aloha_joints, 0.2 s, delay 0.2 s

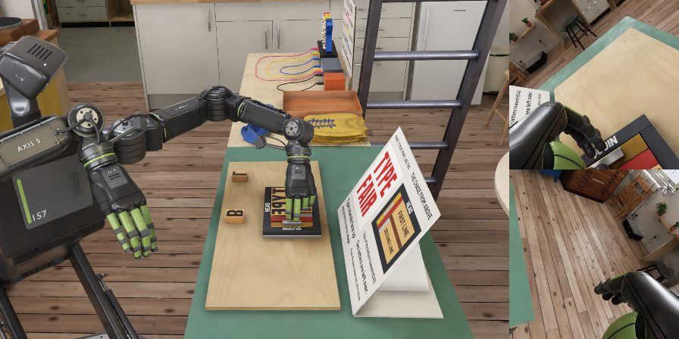R joints 119 14 -83 103 83 -97 88, 424 30 265, 0 0 -100, 100 0 0, 96, tips 15 -12 123, 21 106 124, 4 106 125, -13 107 122, -28 104 102. L joints 79 99 -82 93 122 -65 -57, 364 504 64, 0 -1 -100, -73 68 -1, 12, tips 16 -33 124, 24 -60 125, 6 -60 124, -10 -42 56, -22 -41 51. Torso joints 287. Base. Camera 1197 -317 828, -68 56 -47, 65 76 -3
[1.382, 1.735, -1.429, 1.629, 2.135, -1.128, -0.986, 0.13, 0.016, -0.033, 0.124, 0.024, -0.060, 0.125, 0.006, -0.060, 0.124, -0.010, -0.042, 0.056, -0.022, -0.041, 0.051, 2.069, 0.249, -1.445, 1.795, 1.451, -1.688, 1.530, 1.00, 0.015, -0.012, 0.123, 0.021, 0.106, 0.124, 0.004, 0.106, 0.125, -0.013, 0.107, 0.122, -0.028, 0.104, 0.102, 0.287, 0.000, 0.000, 0.000]

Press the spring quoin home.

[1.387, 1.730, -1.415, 1.623, 2.133, -1.150, -0.983, 0.16, 0.016, -0.032, 0.124, 0.024, -0.062, 0.126, 0.006, -0.062, 0.125, -0.010, -0.040, 0.062, -0.021, -0.039, 0.058, 2.069, 0.249, -1.445, 1.795, 1.451, -1.688, 1.531, 1.00, 0.015, -0.012, 0.123, 0.021, 0.106, 0.124, 0.004, 0.106, 0.125, -0.013, 0.107, 0.122, -0.028, 0.104, 0.102, 0.287, 0.000, 0.000, 0.000]
